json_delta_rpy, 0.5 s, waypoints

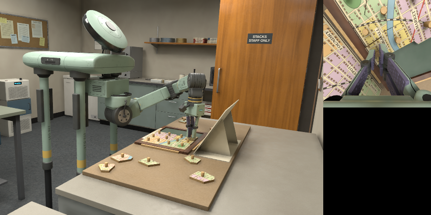R 620 18 54, 0 0 -100, -87 49 0, 8. Base. Camera 950 -1096 403, -40 90 -20, 91 41 4

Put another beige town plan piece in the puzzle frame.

{"arm": {"position": {"x": -1.0, "y": -1.2, "z": -6.1}, "grip": 0.00}}
